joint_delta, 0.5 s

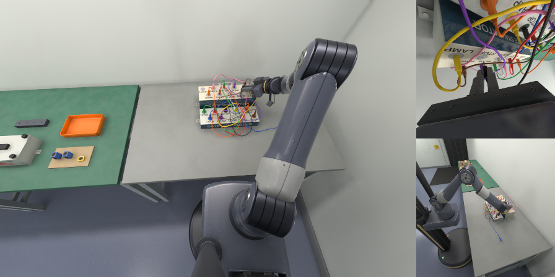R joints 19 57 75 72 56 -121, 663 -20 139, 49 66 -57, -81 59 -1, 11. Torso joints 531. Base. Camera 8 155 740, 49 1 -87, 3 -100 0

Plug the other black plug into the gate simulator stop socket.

R496497496475490524489 B500500500
